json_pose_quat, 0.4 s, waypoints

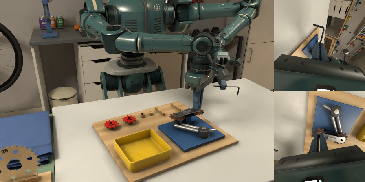R 557 32 889, 0 0 -100, 55 -83 0, 6. L 515 161 926, 80 -35 -49, 45 -19 87, 3. Base. Camera 1186 -393 1271, -87 29 -41, 32 95 -1
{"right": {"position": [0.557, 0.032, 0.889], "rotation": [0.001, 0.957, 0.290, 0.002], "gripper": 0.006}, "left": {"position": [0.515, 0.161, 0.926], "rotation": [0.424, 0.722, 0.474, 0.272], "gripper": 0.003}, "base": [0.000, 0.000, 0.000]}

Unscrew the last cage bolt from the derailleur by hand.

{"right": {"position": [0.556, 0.031, 0.888], "rotation": [0.001, 0.713, 0.701, -0.001], "gripper": 0.000}, "left": {"position": [0.515, 0.160, 0.926], "gripper": 0.000}}
